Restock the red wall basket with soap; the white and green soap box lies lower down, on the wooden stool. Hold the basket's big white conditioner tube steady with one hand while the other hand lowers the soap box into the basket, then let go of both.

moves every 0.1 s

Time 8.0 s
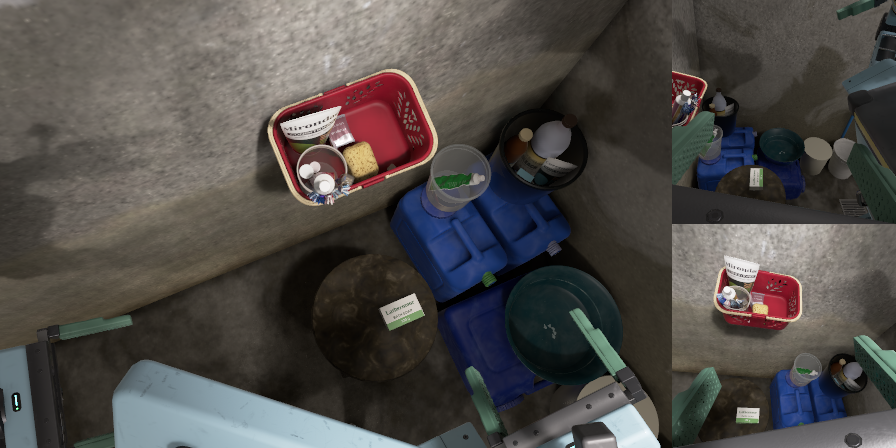C575 R551637256482556581579459546110e622654202 L447656249593527525525504403110e374711215

R500500500500500500497
R501508503499498500500
R502519507498495500497
R505532511498492501500
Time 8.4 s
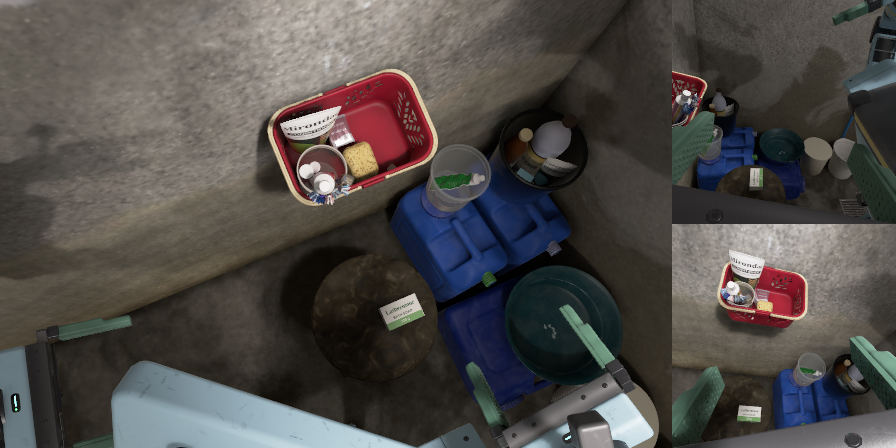C575 R552643258478557579576460550104e623658206 L447656249593527525525504403110e374711215

R506542515497490501497
R505540514497491501500
R503530511497493500497
R502523508498494500500
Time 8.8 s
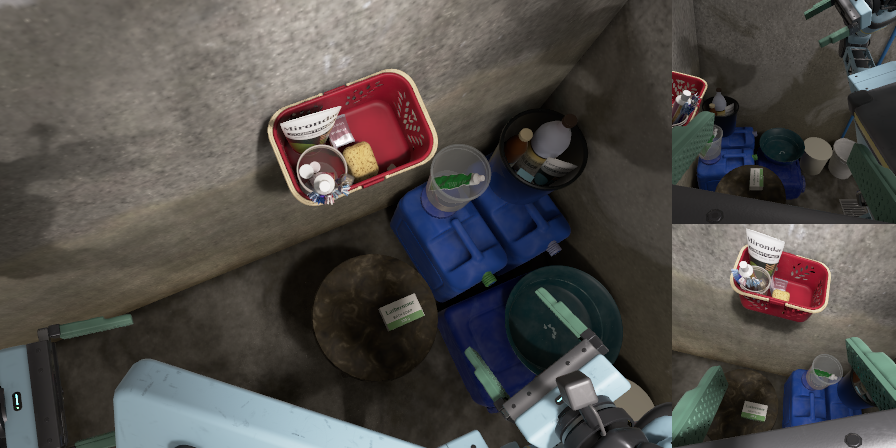C575 R554658263467560573570463561098e627678229 L447656250593527525525504403110e374711215

R501522507498494499497
R501521508498495499500e481532548 Le500500500
R503519507498496500497e489527524 Le500499500
R503517505498497500500e495525509
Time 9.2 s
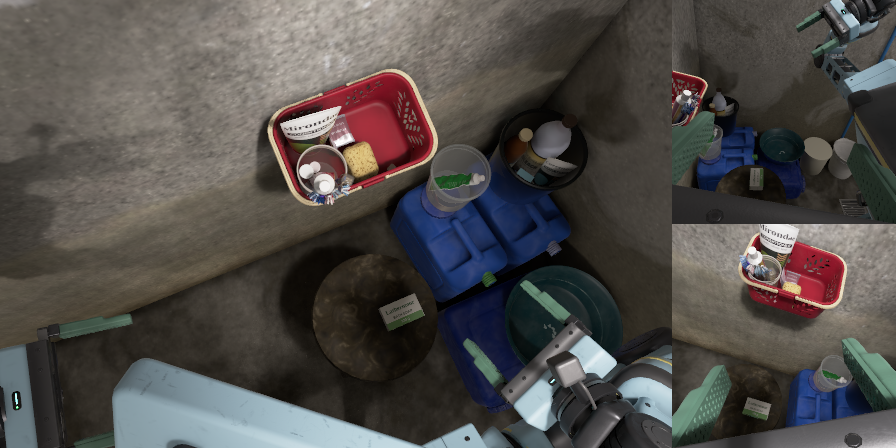C575 R555667266462561569565465567092e620692249 L447656250593527525525504403110e374711215

R503514504499497500500e499522501
R502514505499497500500e498521501
R502515505498496500500e498522500
R502515505499496500500e497522499
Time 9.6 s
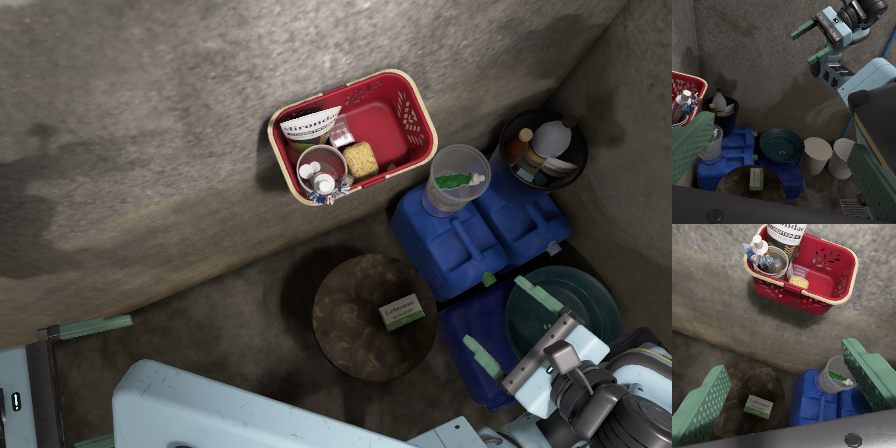C575 R556673268458562566561466571092e618702250 L447656250593527525525504403110e374711215

R503523507498495500497e494533499
R505536512497491501497e489553493
R506547515496489501500e484566486
R506550515496488501500e483564477
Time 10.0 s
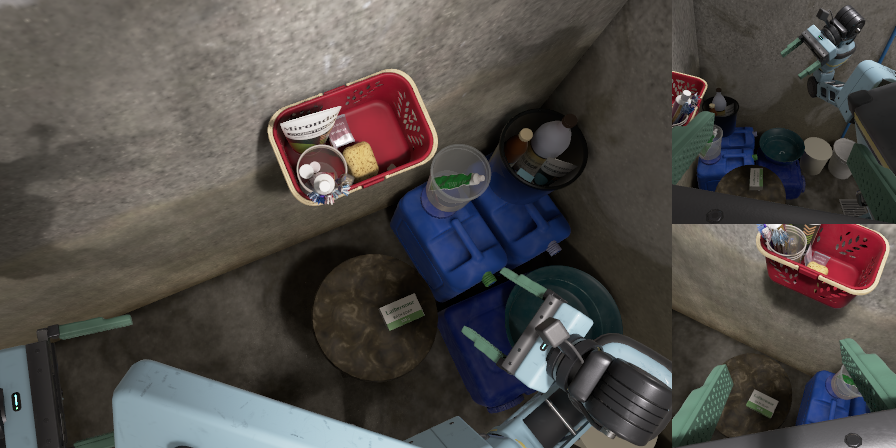C575 R558690274449564557551470581089e614723247 L447656250593527525525504403110e374711215

R504550514496488501500e486555466
R504550513496488501500e491545456
R504550512496488500500e496532451
R503551512496487500500e501520450
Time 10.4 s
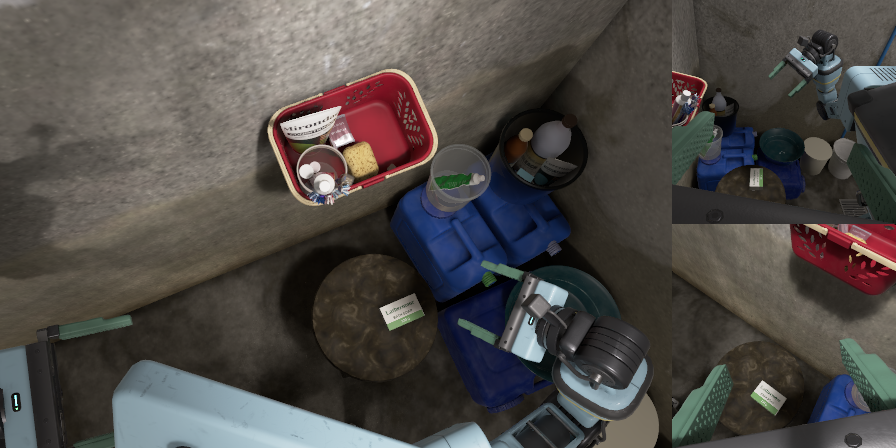C575 R560711280438567542536476590089e609743229 L447656249593527525525504403110e374711215

R502552511496487501500e505508452
R503552510496488501500e504504462
R502551508496488500500e498507477
R500552508496487500500
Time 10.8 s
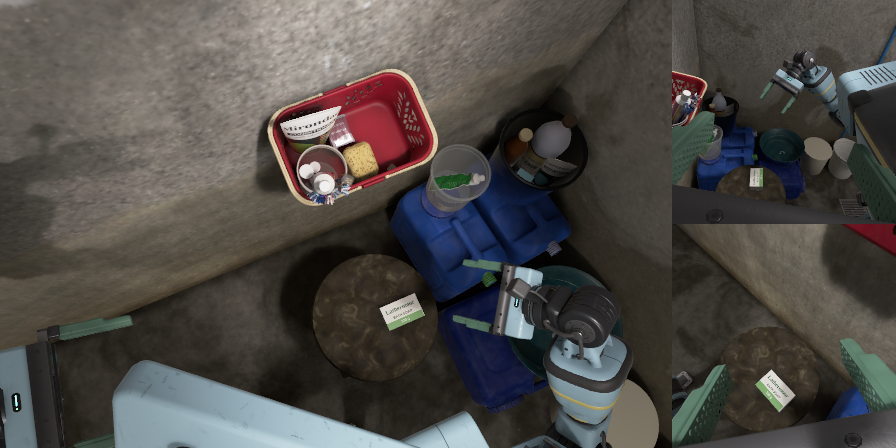C575 R561734284431568525518482597089e610747213 L447656249593527525525504403110e374711215

R499552507496487501500
R499552506496487501500
R499551505497488500500
R498551504497488500500
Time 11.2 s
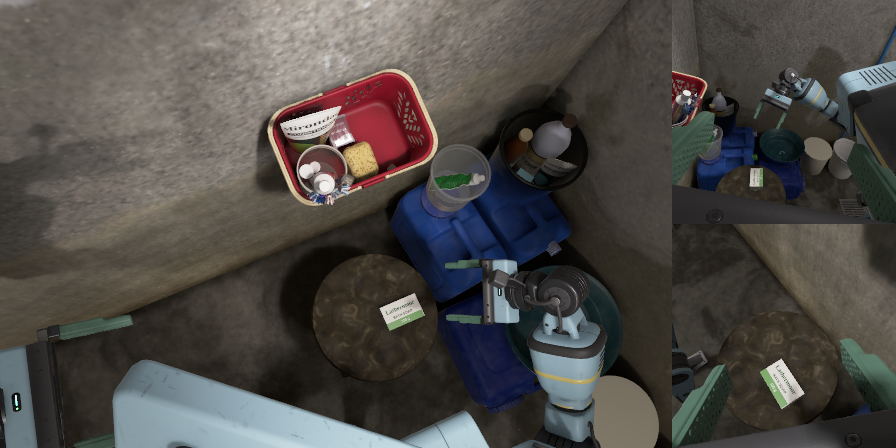C575 R560757286427568507499488599089e607750211 L447656249593527525525504403110e374711215

R497552504496487501500
R497552503496487501500e493505513
R498552503496487500500e492506515
R497552503496488500500e492505518
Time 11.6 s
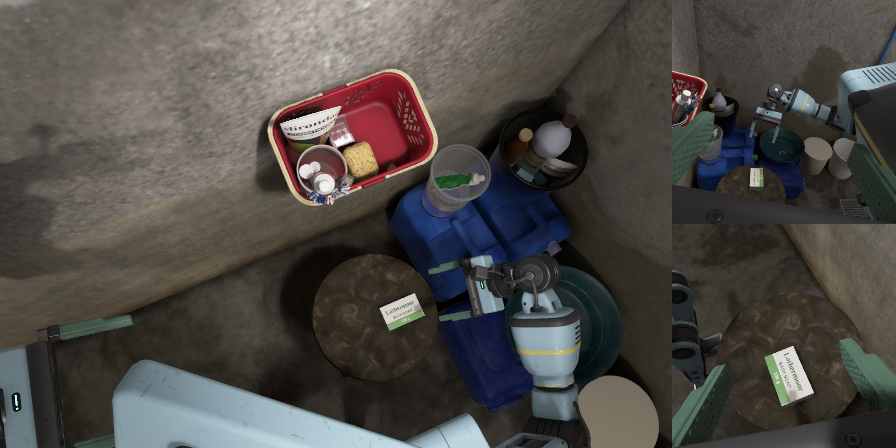C575 R559780288426567488479494598089e604752216 L447656249593527525525504403110e374711215

R497551503496488500500e491504521
R498549503496488500500e488505524
R499542503497489500500
R499534502498492500500
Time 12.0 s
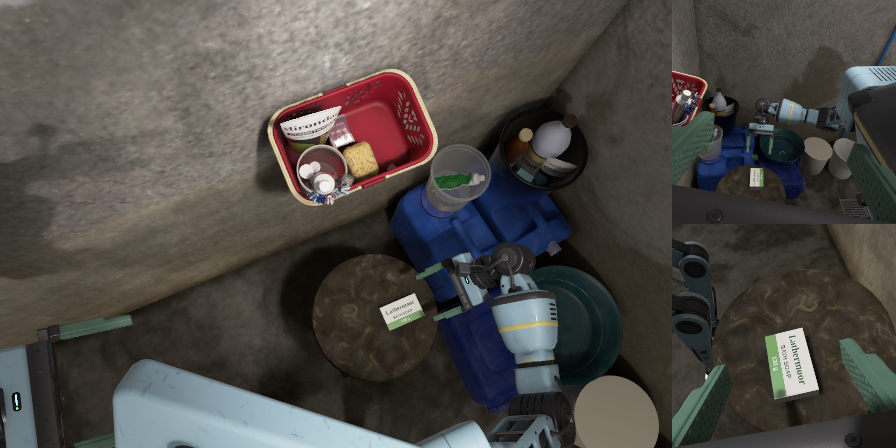C575 R558800289429564472463500593089e600754226 L447656250593527525525504403110e374711215

R500521501499495500500
R500509500
hold
hold
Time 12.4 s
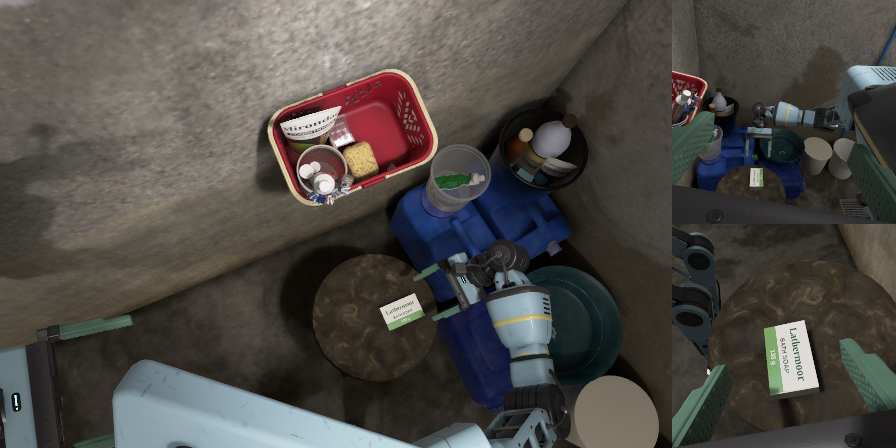C575 R558804289430564469460500592089e598754230 L447656249593527525525504403110e374711215

R498512499
R497525498500501500500
R495537497
R494543496500502500500
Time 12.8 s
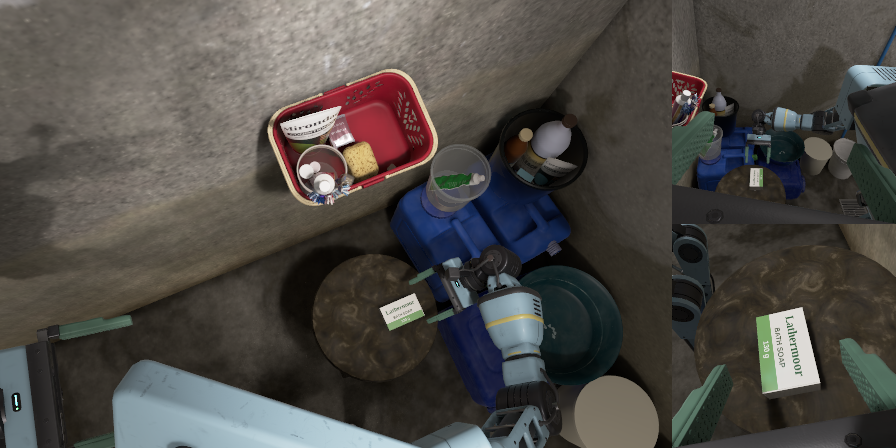C575 R556816288429564470461500592089e595756231 L447656249593527525525504403110e374711215

R494540496e482511504
R494534496501501499495
R494525498
R496518498500500500496
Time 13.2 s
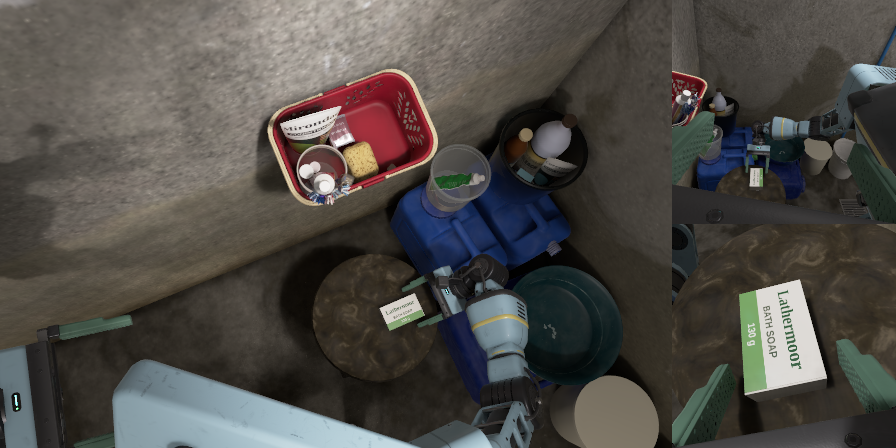C575 R554829286429564471463500593080e588760232 L447656249593527525525504403110e374711215

R498510499
hold
hold
R500500500500500499495
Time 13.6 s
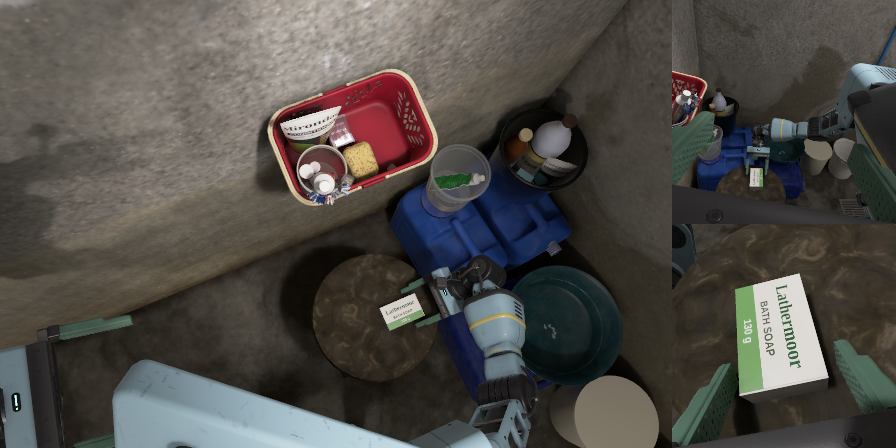C575 R553831286429564471463500593075e587761233 L447656249593527525525504403110e374711215

hold
R500500500500500500495
hold
R500500500500500500495
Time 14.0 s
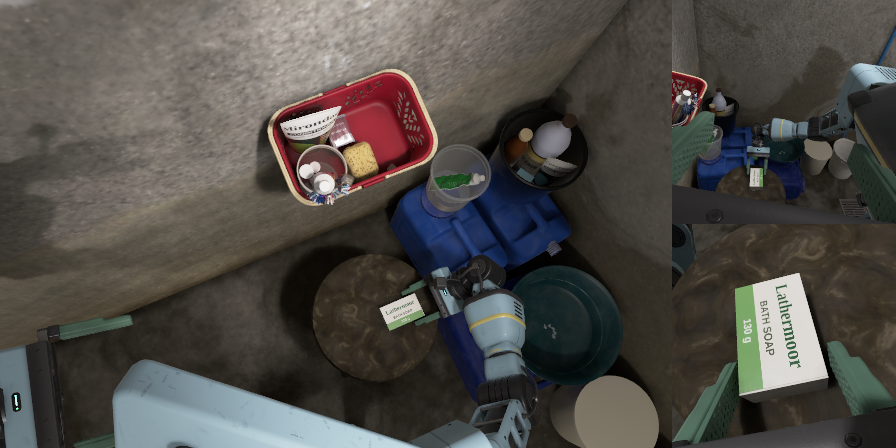C575 R553831286429564471463500593065e587761233 L447656249593527525525504403110e374711215

hold
R500500500500500500495
hold
R500500500500500500495
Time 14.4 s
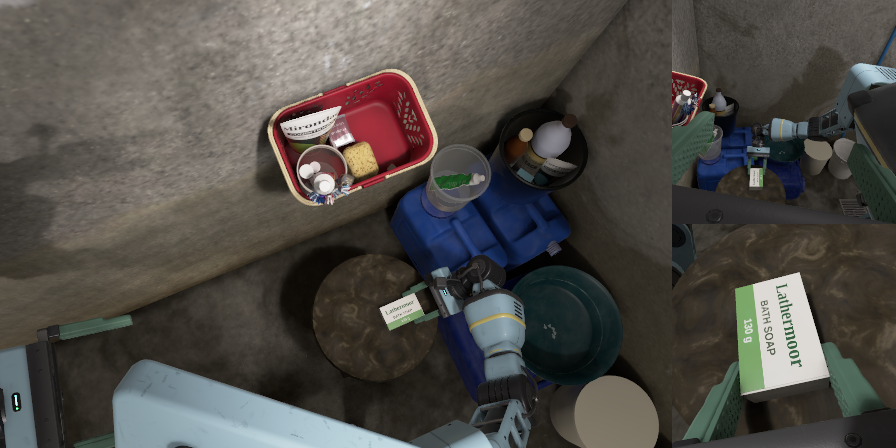C575 R553831286429565471463500593060e587761233 L447656250593527525525504403110e374711215

hold
R500500500500500500495
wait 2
R500490500
R500478500501499500500
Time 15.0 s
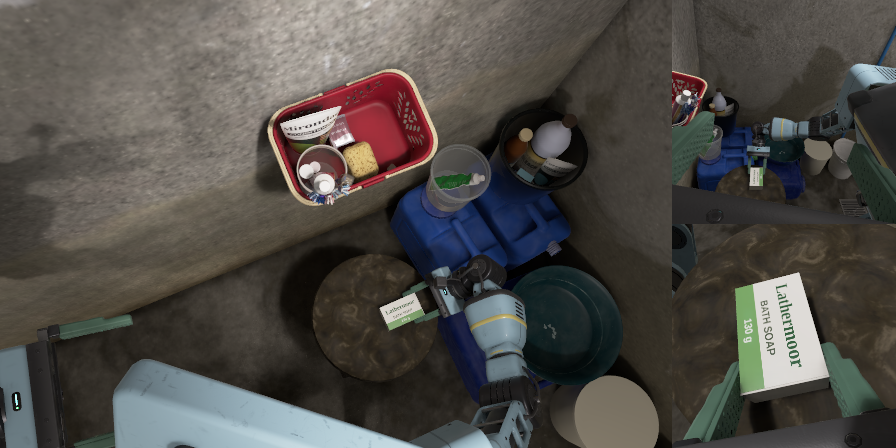C575 R553828286430565471462500593059e588760232 L447656250593527525525504403110e374711215

R501468500503497499500
R501463500506495498500e516493487
R501462500508492497500e516492488
R502464500510491497500e516491492
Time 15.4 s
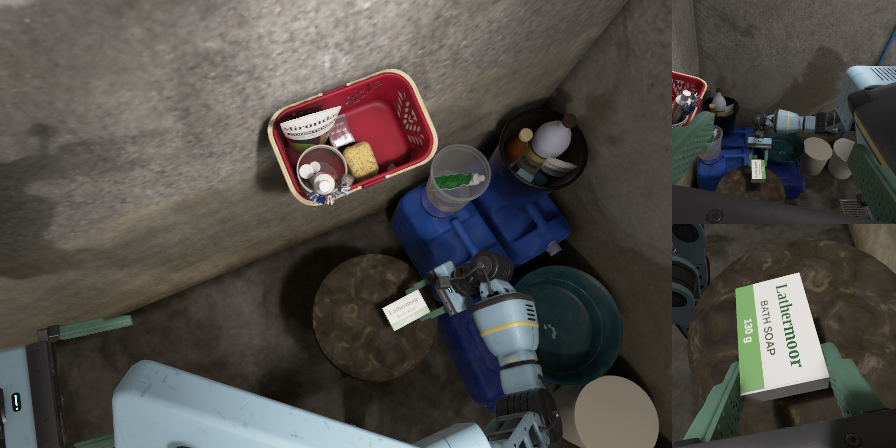C575 R554813286435571472454493588059e595757227 L447656250593527525525504403110e374711215

R502466500510491497500
R501469501509492497500
R501476501507493497500
R501483500505495498500
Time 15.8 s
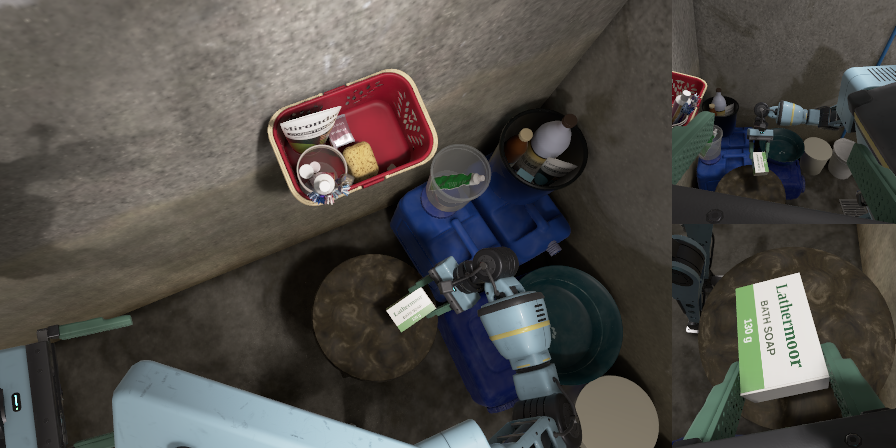C575 R555801286442577475444484581059e601753225 L447656249593527525525504403110e374711215

R500490500503497500500
R500496500501499500500
hold
hold
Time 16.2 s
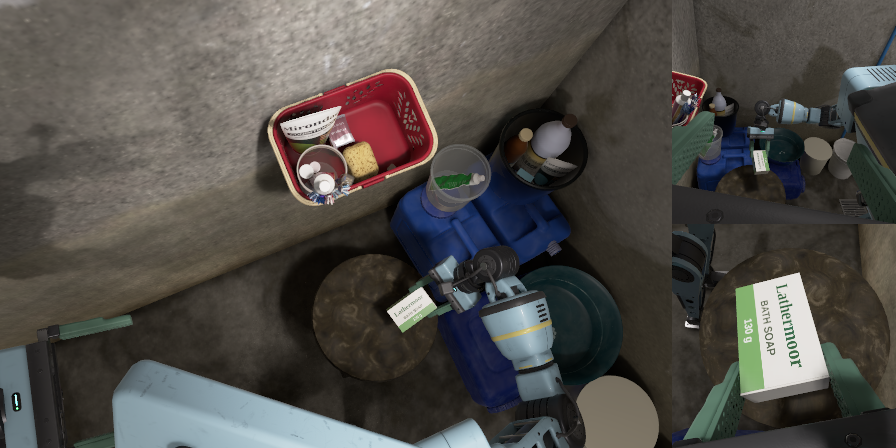C575 R554799286443578475442483580059e602752225 L447656250593527525525504403110e374711215

R499491504503497499500 L501503506500499500497
R496479508506494498500e502496507 L503507514501498500500
R494469512509491497500e503493511 L504511521501498500497
R493463514512490496500e505489515 L504513525501497499500
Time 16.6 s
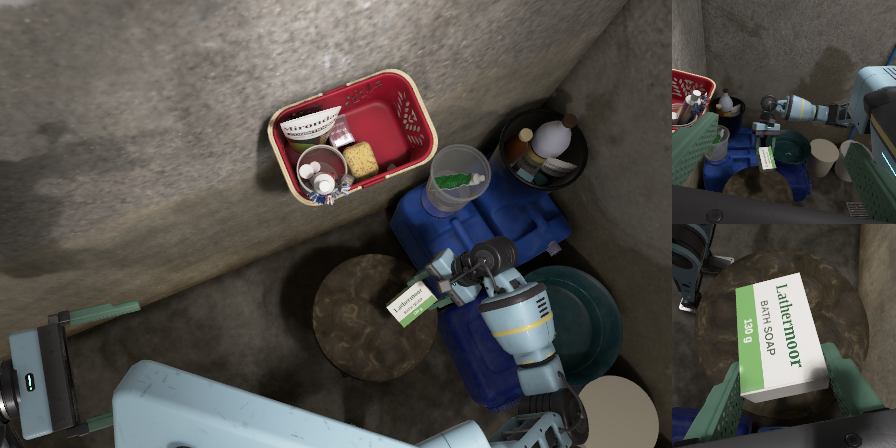C575 R553789290448583478434478571059e603750228 L448660256592527528528505404104e375713216

R493460516513489495500e512479520 L505515528502497499497
R492459516513489495500e515473524 L505516530502496499500
R492458516513488495500 L506517532502496500497
R492458516513488495500 L506517533502496500500
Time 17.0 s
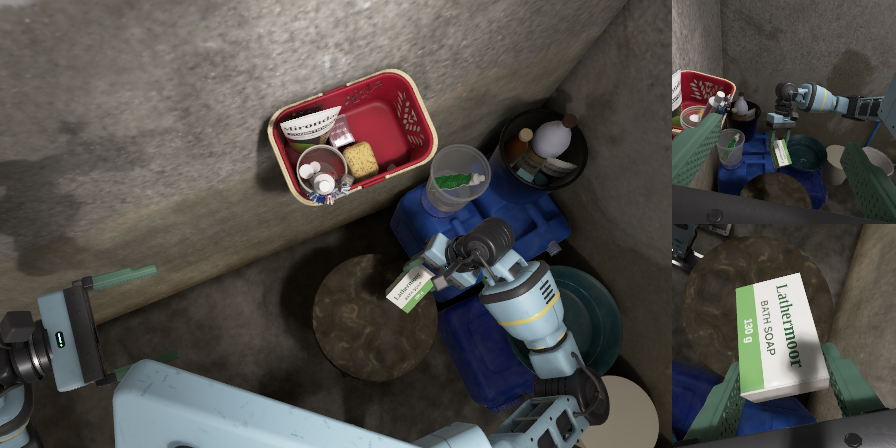C575 R549771297459590488420471553059e608740237 L451667270591525533533508406098e379718218

R492458516513488495505e508470525 L506517532502496499497
R492458516513489495500e507468525 L505517532502496499500
R492457517513489495500 L505516532502496500497
R491457517513488495500e499474524 L505517532502495500500
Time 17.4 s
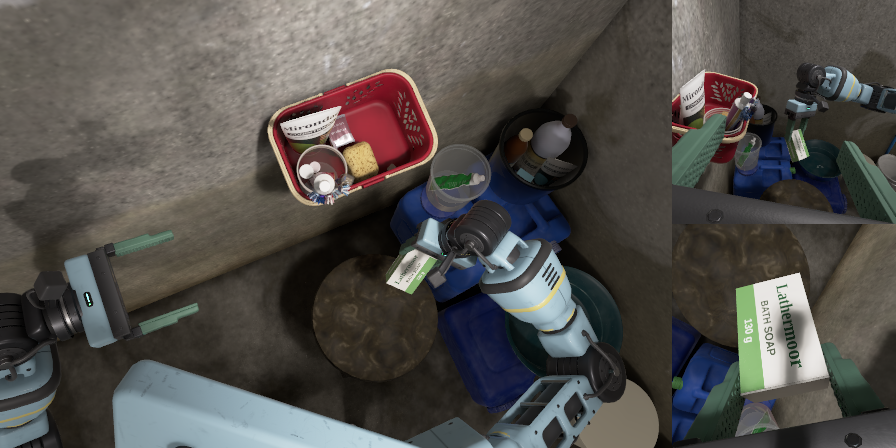C575 R546753304468595500410470533059e610728248 L453674284589524539538510408092e383721220

R492457517513488495500e499471523 L506517533502495499497
R492457517513488495500e495476522 L506517532502496499500
R491457517513488495500e492479522 L506516532502496500497
R491457518513488495500e492476521 L505517532502496500500
